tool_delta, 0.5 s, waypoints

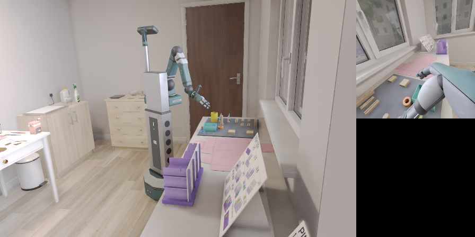R 229 473 2008, 78 62 -12, -14 -2 -99, 96, tips 15 -16 121, 21 107 124, 4 110 123. Base. Camera 669, -1 28 96, 100 5 0

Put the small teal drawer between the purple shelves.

R501499500501500500500t500501500i500503498m500500500 B500500430
